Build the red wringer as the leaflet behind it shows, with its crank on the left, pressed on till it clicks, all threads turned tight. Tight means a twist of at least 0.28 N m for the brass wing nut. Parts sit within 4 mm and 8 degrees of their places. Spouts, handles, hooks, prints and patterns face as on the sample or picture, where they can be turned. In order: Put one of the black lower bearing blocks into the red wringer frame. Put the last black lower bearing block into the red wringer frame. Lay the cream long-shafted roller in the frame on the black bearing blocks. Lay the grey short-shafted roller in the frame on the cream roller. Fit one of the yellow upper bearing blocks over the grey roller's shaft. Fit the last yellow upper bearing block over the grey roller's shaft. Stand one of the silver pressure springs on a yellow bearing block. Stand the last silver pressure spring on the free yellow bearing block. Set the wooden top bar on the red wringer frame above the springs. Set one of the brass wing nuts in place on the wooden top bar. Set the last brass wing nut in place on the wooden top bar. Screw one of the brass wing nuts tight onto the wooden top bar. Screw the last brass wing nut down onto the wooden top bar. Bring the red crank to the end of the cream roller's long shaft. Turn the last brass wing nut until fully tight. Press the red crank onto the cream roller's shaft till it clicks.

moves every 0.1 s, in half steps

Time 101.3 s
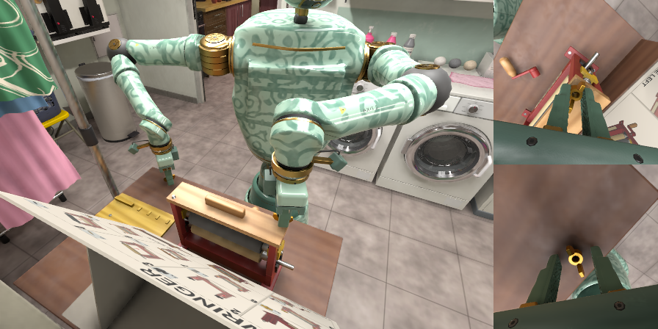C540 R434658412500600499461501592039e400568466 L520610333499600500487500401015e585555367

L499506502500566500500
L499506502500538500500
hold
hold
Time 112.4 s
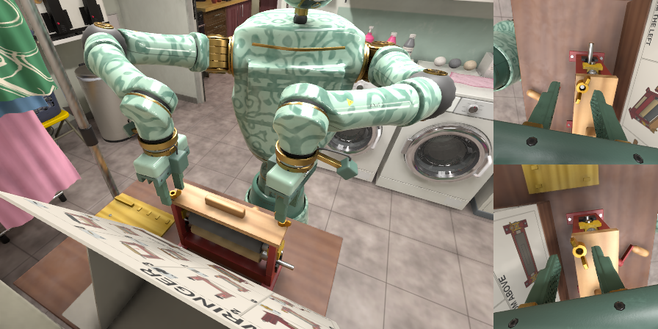C540 R462608346500600499533500594040e420546405 L521605335499600500436500423040e587557366

R506500464 L491514490500554500500
R489500465 L494524493500536500500
R469500476 L496526498500518500500
R456500490 L500520500
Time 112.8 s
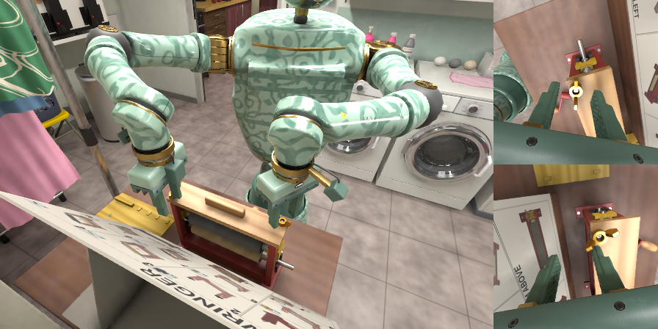C540 R462608340501600500533500594041e423547402 L520609333500600501416500445040e584562366

R453500513 L499510502
R461500531 L499502502498500499460
R483500541500498500500
R510498539
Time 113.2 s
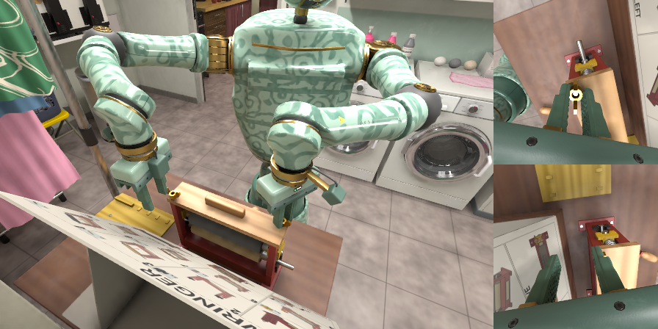C540 R453608343501600499533500594040e417549408 L520611333500600500416500446015e584563366

R532500526
R548500509 L501500503500502500500
R548500488 L501500503500518500500
R538498470 L499500502500536500500
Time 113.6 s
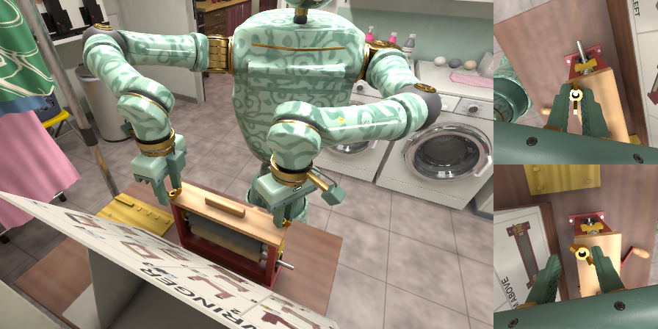C540 R461608346500600500533500595040e420547406 L520611333500600500414500450015e584564366

R514498462 L499500502502556501500
R489500465500500500500 L499500502502570501500
R468500478 L501500503500564500500
R455500494e488498512 L501500503500550500500
